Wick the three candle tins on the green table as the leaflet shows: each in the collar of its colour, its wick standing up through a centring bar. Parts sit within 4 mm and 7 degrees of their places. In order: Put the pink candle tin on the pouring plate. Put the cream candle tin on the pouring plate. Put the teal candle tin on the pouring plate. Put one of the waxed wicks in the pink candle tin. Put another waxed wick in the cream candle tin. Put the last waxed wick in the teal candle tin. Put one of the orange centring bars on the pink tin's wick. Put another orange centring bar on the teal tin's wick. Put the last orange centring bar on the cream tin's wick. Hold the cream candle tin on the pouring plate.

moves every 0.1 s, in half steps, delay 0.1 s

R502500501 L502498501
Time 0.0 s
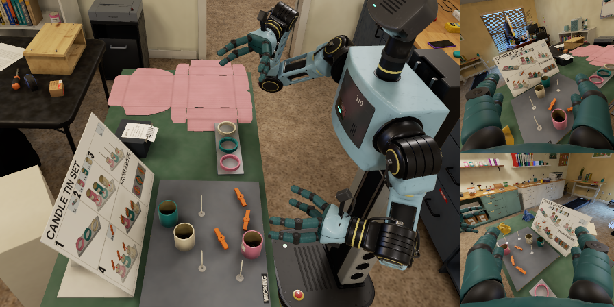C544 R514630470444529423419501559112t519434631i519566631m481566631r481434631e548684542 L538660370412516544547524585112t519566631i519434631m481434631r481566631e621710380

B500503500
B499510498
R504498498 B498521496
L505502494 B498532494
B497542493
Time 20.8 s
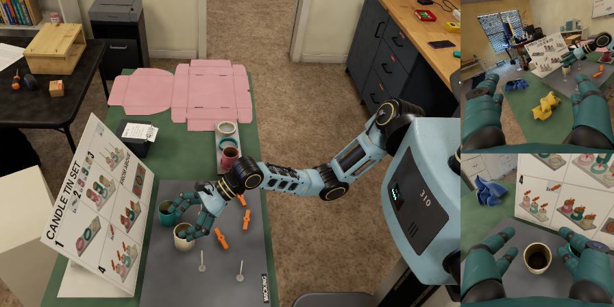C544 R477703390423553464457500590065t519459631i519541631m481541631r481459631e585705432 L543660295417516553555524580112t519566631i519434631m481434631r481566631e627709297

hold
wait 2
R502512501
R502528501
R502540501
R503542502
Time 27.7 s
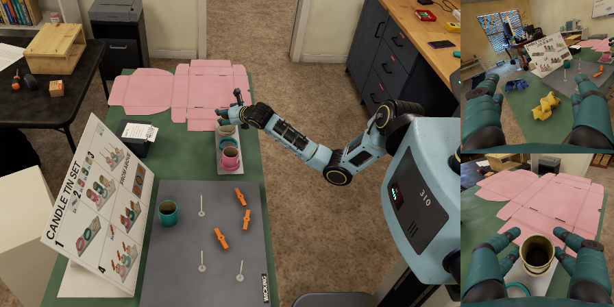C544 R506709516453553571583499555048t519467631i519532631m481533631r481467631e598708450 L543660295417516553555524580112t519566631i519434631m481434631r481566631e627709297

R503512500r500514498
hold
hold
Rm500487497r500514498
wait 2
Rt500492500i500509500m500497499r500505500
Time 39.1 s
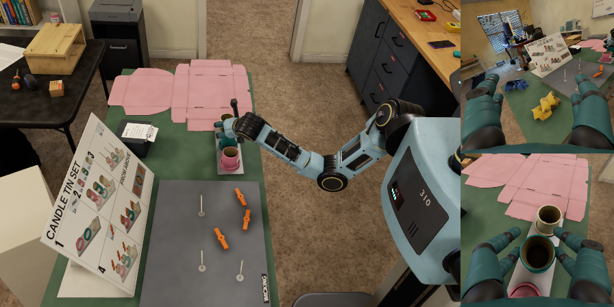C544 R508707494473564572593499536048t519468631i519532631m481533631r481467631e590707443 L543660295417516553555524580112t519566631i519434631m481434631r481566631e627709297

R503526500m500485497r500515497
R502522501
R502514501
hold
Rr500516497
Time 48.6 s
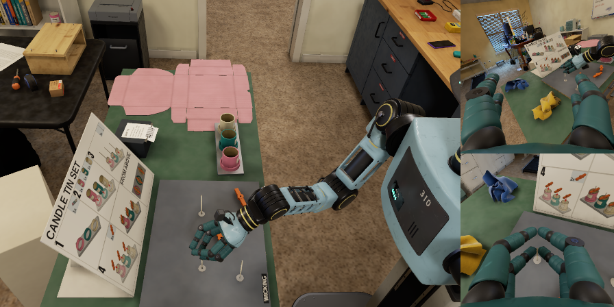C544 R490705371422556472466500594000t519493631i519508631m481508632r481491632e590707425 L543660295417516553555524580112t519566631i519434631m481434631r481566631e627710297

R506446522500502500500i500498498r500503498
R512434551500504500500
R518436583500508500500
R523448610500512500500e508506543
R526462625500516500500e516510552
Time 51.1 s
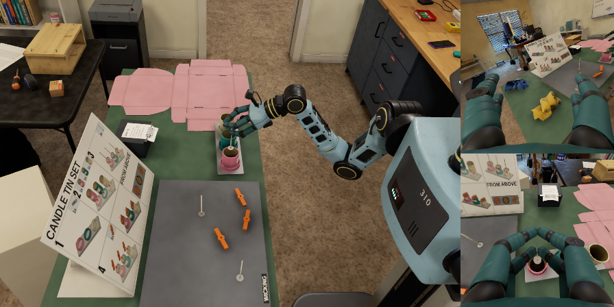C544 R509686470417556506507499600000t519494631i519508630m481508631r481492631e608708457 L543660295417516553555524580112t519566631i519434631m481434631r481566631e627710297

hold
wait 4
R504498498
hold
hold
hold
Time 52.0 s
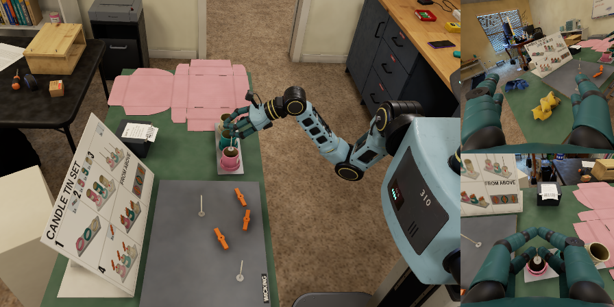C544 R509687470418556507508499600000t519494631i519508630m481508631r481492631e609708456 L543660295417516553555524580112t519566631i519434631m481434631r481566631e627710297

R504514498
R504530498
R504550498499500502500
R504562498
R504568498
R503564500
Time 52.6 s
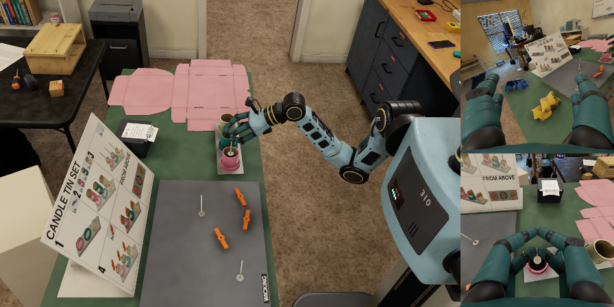C544 R509693470417556507508499600000t519494631i519508630m481508631r481492631e613709453 L543660295417516553555524580112t519566631i519434631m481434631r481566631e627710297

R504552501
R504538501
R503522500
hold
hold
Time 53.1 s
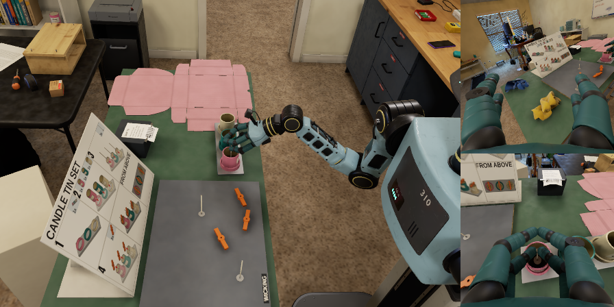C544 R509703470417556507508499600000t519494631i519508630m481508631r481492631e619710449 L543660295417516553555524580112t519566631i519434631m481434631r481566631e627709297

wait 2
Rt500500499i500499500m500498499r500502499
Rt500496500i500503500m500502499r500498499
Rt500492501i500507501m500507500r500494500
Rt500491500i500508500m500508500r500493500
Rt500494500
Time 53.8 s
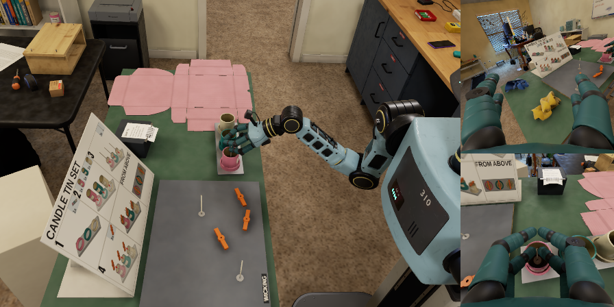C544 R509704470417556507508499600001t519492631i519509631m481509631r481491631e619711449 L543660295417516553555524580112t519566631i519434631m481434631r481566631e627710297

Rt500497500
Ri500502500
hold
R503486500
R503464500
R503440482500498500500
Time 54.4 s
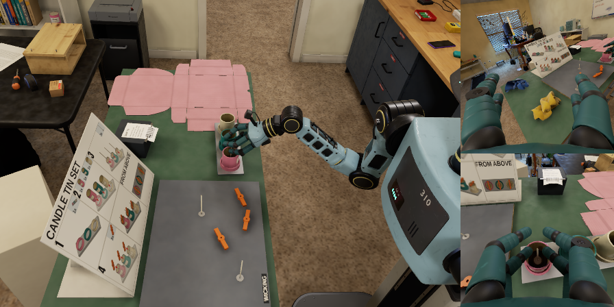C544 R509703470417556507508499600016t519484631i519516631m481516631r481484631e619710449 L543660295417516553555524580112t519566631i519434631m481434631r481566631e627710297

R504422455500492500500e463496520
R506424419500486500500e463496512
R507438390500476500500
R510460370500470500500
R510478360500464500500
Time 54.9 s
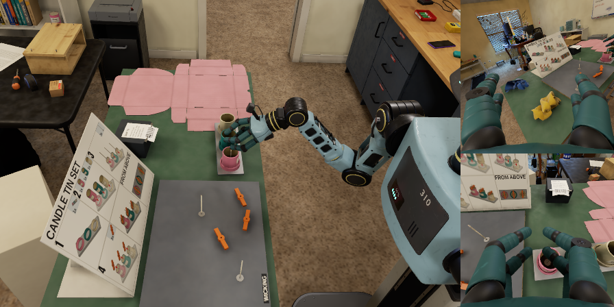C544 R509692462417556503504499600016t519484631i519516631m481516631r481484631e613710452 L543660295417516553555524580112t519566631i519434631m481434631r481566631e627709297

R511488356498462499500
R510494353498462499500
R510496353498462499500
R510498353498462499500e478502483
R510498353498462499500
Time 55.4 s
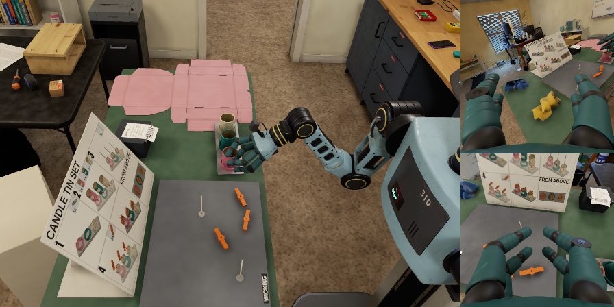C544 R511688431419556483479499598016t519484631i519516631m481516631r481484631e610711448 L543660295417516553555524580112t519566631i519434631m481434631r481566631e627709297

R510498353498460499500
R510498353498460499500
R512498351498460499500
R512498351498462499500
R513498352500462500500
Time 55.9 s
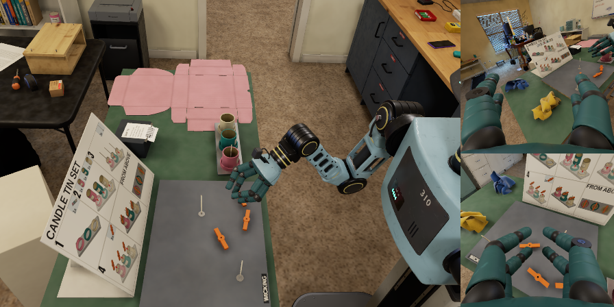C544 R513688402427557463455500589016t519484631i519516631m481516631r481484631e603711443 L543660295417516553555524580112t519566631i519434631m481434631r481566631e627709297

R511500356500462500500
R511504358498464499500
R510516373498470499500
R509530394497478500500
R508540426
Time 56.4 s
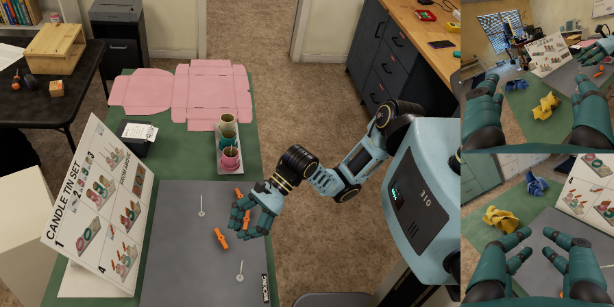C544 R515688373438558447435500576016t519484631i519516631m481516631r481484631e595709433 L543660295417516553555524580112t519566631i519434631m481434631r481566631e627709297

R506542459
R505534484
R502522497
hold
hold
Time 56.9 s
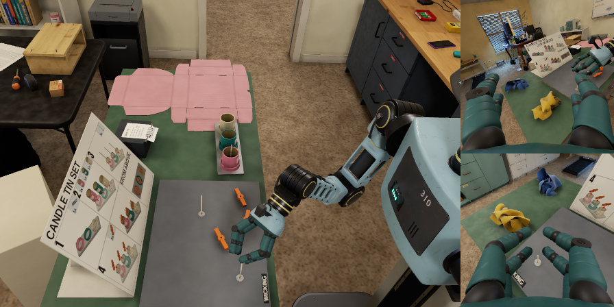C544 R516695364440557444431500573016t519484631i519516631m481516631r481484631e598710431 L543660295417516553555524580112t519566631i519434631m481434631r481566631e627709297

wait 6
R502498504
hold
hold
hold
hold
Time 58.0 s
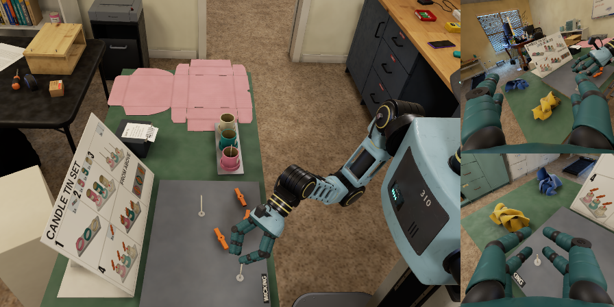C544 R516696364441557443431500572016t519484631i519516631m481516631r481484631e598710431 L543660295417516553555524580112t519566631i519434631m481434631r481566631e627709297

R502514501e502500511
R503528502e511504516
R502540504
R502540504
R503534502
R503526502
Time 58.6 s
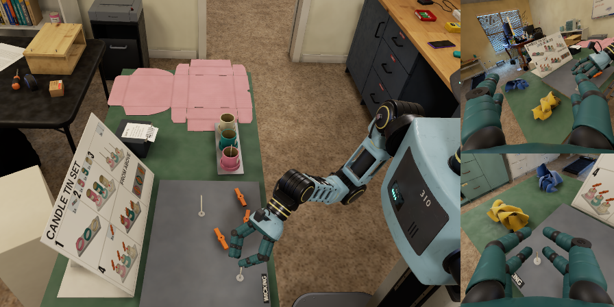C544 R516701364440557443431500573016t519484631i519516631m481516631r481484631e600711434 L543660295417516553555524580112t519566631i519434631m481434631r481566631e627710296

hold
R502508501
hold
R502502501
hold
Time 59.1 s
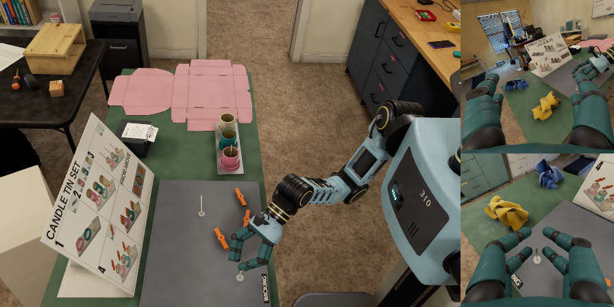C544 R516704364441557443431500572016t519484631i519516631m481516631r481484631e602711435 L543660295417516553555524580112t519566631i519434631m481434631r481566631e627710296

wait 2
Rt500505500i500496500m500495500r500505500
hold
Rt500505500i500496500m500495500r500505500
Rt500505500i500496500m500495500r500505500
Rt500505500i500496500m500495500r500505500
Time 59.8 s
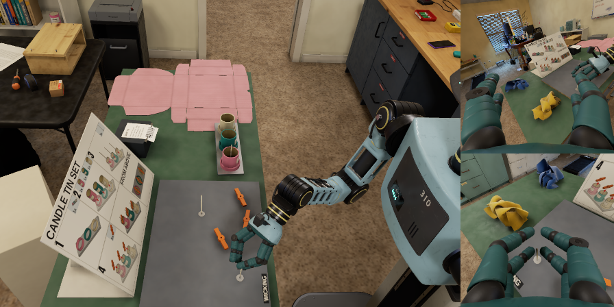C544 R516705364441557443431500572007t519489631i519513631m481511631r481489631e602711435 L543660295417516553555524580112t519566631i519434631m481434631r481566631e627710296

Rt500505500i500496500m500495500r500505500
R500494503t500504500i500496500m500495500r500505500
R501474506t500503500i500496501m500500499r500500499
R498452513i500496500m500500499r500500499
R487436540500504500500t500503499i500497499m500495498r500505498
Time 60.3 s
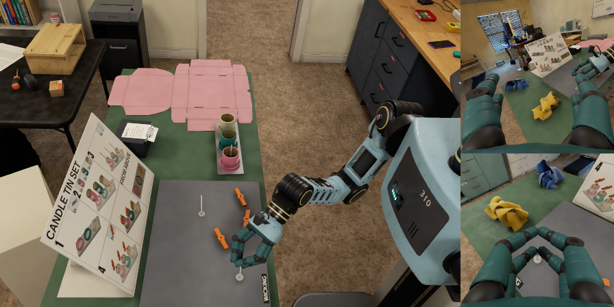C544 R516703364441557443431500572000t519494632i519508632m481509632r481491632e602711435 L543660295417516553555524580112t519566631i519434631m481434631r481566631e627710296

R473434572500508500500i500497498r500506498
R462446604500516500500
R455462624500524500500m500495498
R453474632502530501500
R451482636502534501500
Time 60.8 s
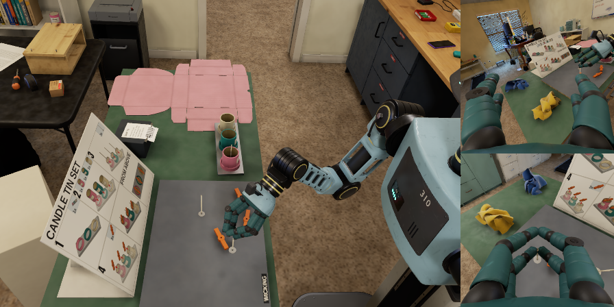C544 R509692381436557448438501578000t519495632i519508631m481508631r481492631e596710437 L543660295417516553555524580112t519566631i519434631m481434631r481566631e627710296

R450486637502536501500
R451488638500536500500
R453488640500536500500e492492537
R456488642500536500500
R460488643502536501500
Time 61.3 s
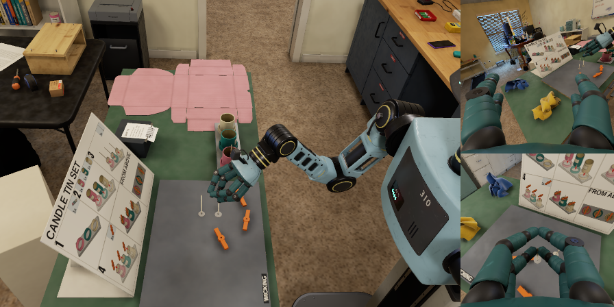C544 R500690405427557463455500589000t519495631i519508631m481508631r481492631e595708443 L543660295417516553555524580112t519566631i519434631m481434631r481566631e627710296

R466488645502536501500
R474488645502536501500
R479488644502536501500
R488486646502536501500
R495486646502536501500
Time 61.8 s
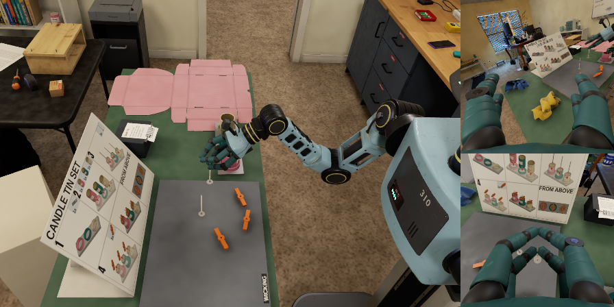C544 R492687436420557483479500598000t519495631i519508631m481508631r481492631e594707450 L543660295417516553555524580112t519566631i519434631m481434631r481566631e627710296

R502488647502538501500
R510488647502538501500e506490535
R518488646502538501500e511490536
R525488646500536500500
R532488644500536500500
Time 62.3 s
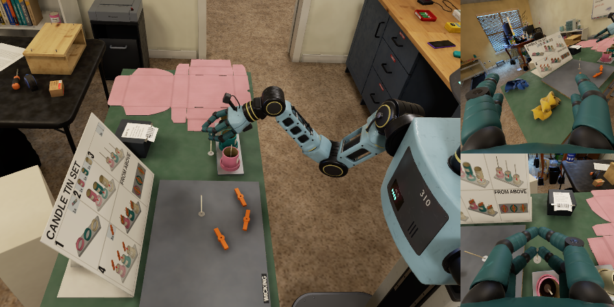C544 R492685463418557501501500600000t519495631i519508631m481508631r481492631e595705456 L543660295417516553555524580112t519566631i519434631m481434631r481566631e627710296

R536488642501536498500
R540488640503536500500
R542486641503536500500
R541488638502532501500
R540490633502528501500e508484533
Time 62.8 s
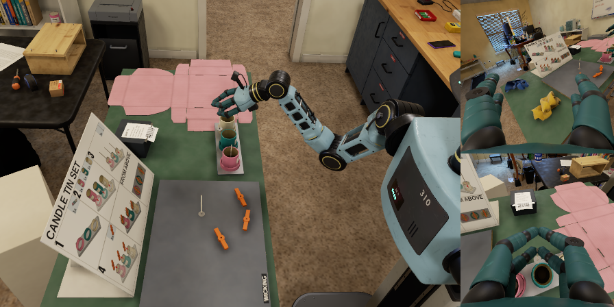C544 R500683494421557522527500596000t519495631i519508631m481508631r481492631e596703462 L543660295417516553555524580112t519566631i519434631m481434631r481566631e627710297

R537498618500522500500
R531510598
R522522567
R512528537503504500500
R506522515
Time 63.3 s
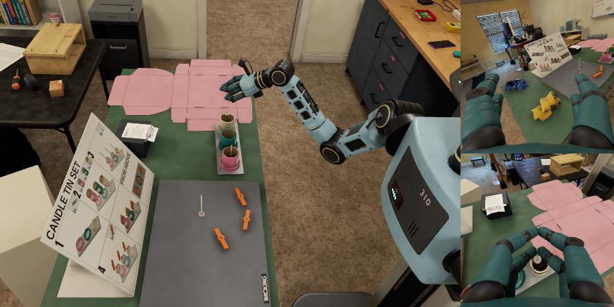C544 R505684515424557530537500593000t519495631i519508631m481508631r481492631e598701467 L543660295417516553555524580112t519566631i519434631m481434631r481566631e627710297

hold
hold
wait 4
R502498497
R501498496
hold
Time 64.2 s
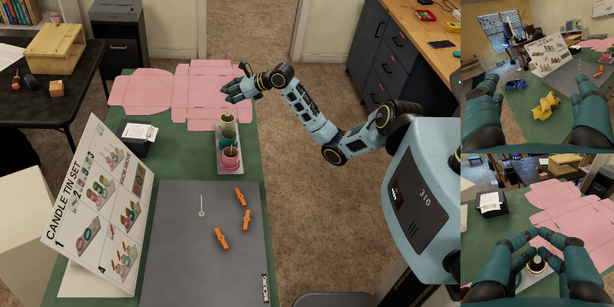C544 R506686516424556532538499592000t519495631i519508631m481508631r481492631e600702467 L543660295417516553555524580112t519566631i519434631m481434631r481566631e627710297

hold
hold
R504514498
R504530498
R504550498
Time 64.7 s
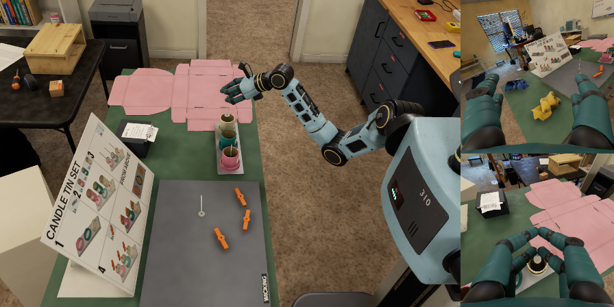C544 R506687515424556532538499592000t519495631i519508631m481508631r481492631e600702466 L543660295417516553555524580112t519566631i519434631m481434631r481566631e627710297

R502564497
R502566497
R504564498
R503550500
R503538500
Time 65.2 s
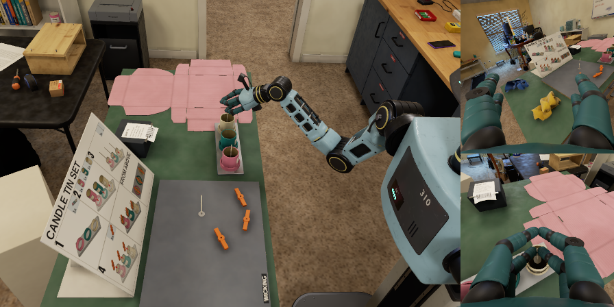C544 R506699515424556532538499593000t519495631i519508631m481508631r481492631e604705462 L543660295417516553555524580112t519566631i519434631m481434631r481566631e627710297

R503522500
hold
hold
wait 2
Rt500501499i500498499m500496499r500504499
Rt500496499i500502499m500501499r500499499
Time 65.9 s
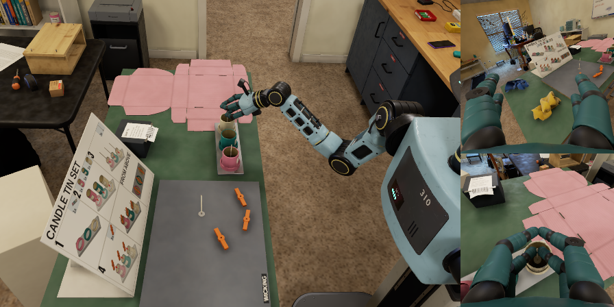C544 R506703515424556532538499592000t519495631i519508631m481508631r481492631e605706460 L543660295417516553555524580112t519566631i519434631m481434631r481566631e627710297

Rt500491500i500506500m500506500r500494500
Rt500490500i500507500m500508500r500492500
Rm500507500r500493500
Rt500496500i500504500
hold
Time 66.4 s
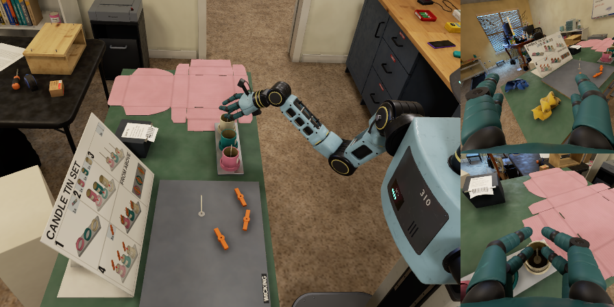C544 R506703515424556532538499592013t519485631i519515631m481515631r481485631e605706460 L543660295417516553555524580112t519566631i519434631m481434631r481566631e627710297

hold
R501486498
R501464498
R498440483e484488518
R494424458
R488424426500498500500
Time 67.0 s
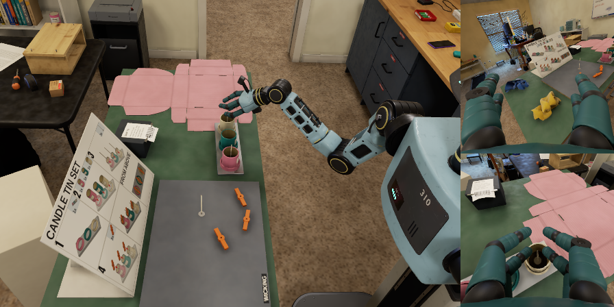C544 R506699515424556532538499592016t519484631i519516631m481516631r481484631e604705461 L543660295417516553555524580112t519566631i519434631m481434631r481566631e627710297

R482440397500494500500
R477458378500490500500
R475476366500486500500
R473486362499484502500e487510468
R474494361497484500500e490510467
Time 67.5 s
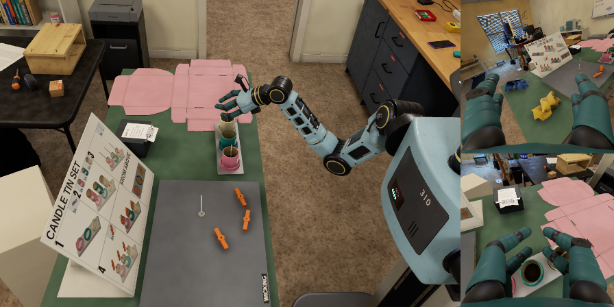C544 R503689498423557530535498593016t519484631i519516631m481516631r481484631e600706458 L543660295417516553555524580112t519566631i519434631m481434631r481566631e627709297

R474498361497484500500
R476498359498484499500
R476498359498484499500
R474498361499484502500
R474498361499484502500e478502459
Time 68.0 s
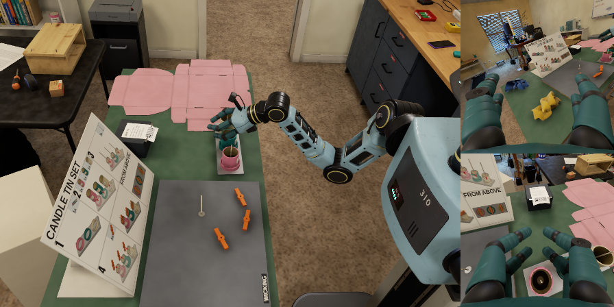C544 R497688471421557522526499597016t519484631i519516631m481516631r481484631e597707451 L543660295417516553555524580112t519566631i519434631m481434631r481566631e627710297

R474498361499482502500
R476498362497482500500
R476498362497482500500
R476502365498484499500
R477506368500486500500e473494452
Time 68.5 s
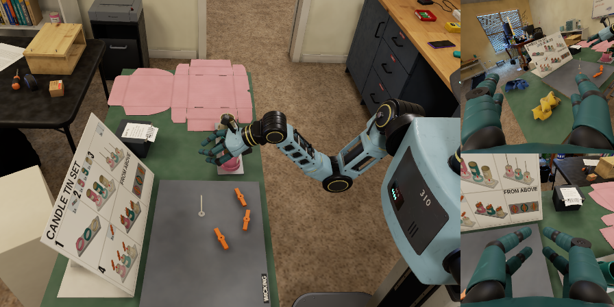C544 R491688440419557512514500599016t519484631i519516631m481516631r481484631e592708442 L543660295417516553555524580112t519566631i519434631m481434631r481566631e627709297

R479516382e483496460
R484530405499494502500
R491540436
R496542465
R501534486
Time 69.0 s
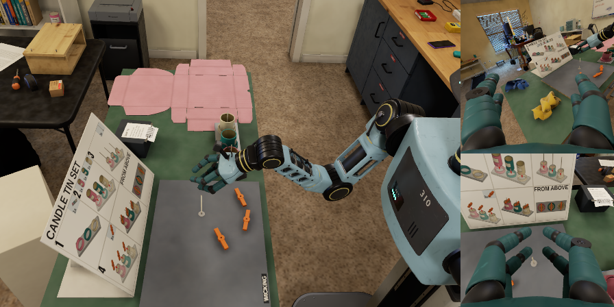C544 R487691418418557507508500600016t519484631i519516631m481516631r481484631e589707433 L543660295417516553555524580112t519566631i519434631m481434631r481566631e627710297

hold
hold
hold
hold
hold
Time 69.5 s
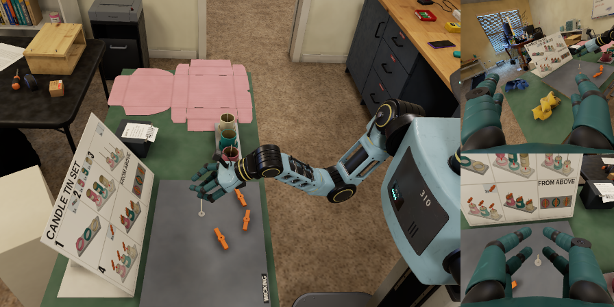C544 R487696416418557506508500600016t519484631i519516631m481516631r481484631e592708433 L543660295417516553555524580112t519566631i519434631m481434631r481566631e627710297

hold
hold
R502500504
hold
hold
R502498504
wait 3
R502514501
R503528502
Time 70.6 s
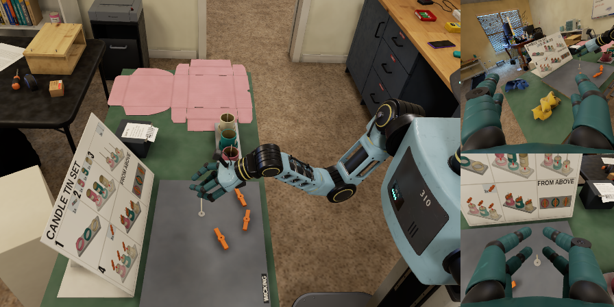C544 R487696416418557506508500600016t519484631i519516631m481516631r481484631e592708433 L543660295417516553555524580112t519566631i519434631m481434631r481566631e627710297

R503540502
R503542502
R503534502
R503526502
hold
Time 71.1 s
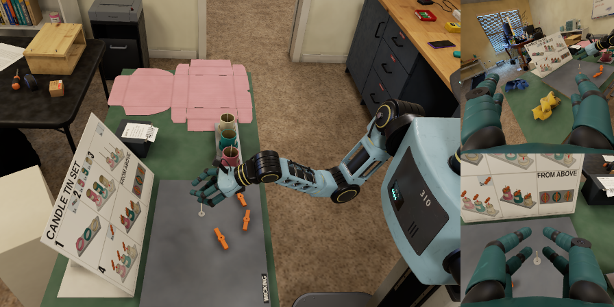C544 R487702417418557507508500600016t519484631i519516631m481516631r481484631e595709434 L543660295417516553555524580112t519566631i519434631m481434631r481566631e627710297

R502508501
hold
R502502501
hold
hold
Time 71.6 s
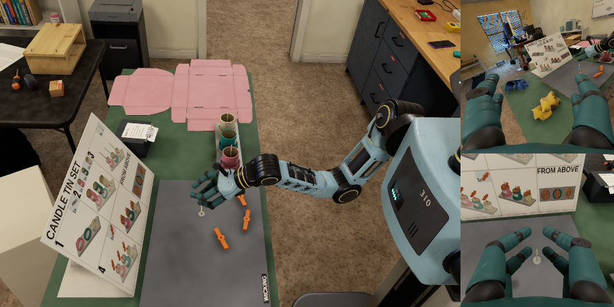C544 R487705417418557507508500600016t519484631i519516631m481516631r481484631e596710434 L543660295417516553555524580112t519566631i519434631m481434631r481566631e627710297

Rt500505500i500495500m500495500r500505500
hold
Rt500505500m500495500r500505500
Rt500505500i500495500m500495500r500505500
Rt500505500i500495500m500495500r500505500
Rt500505500i500495500m500495500r500505500
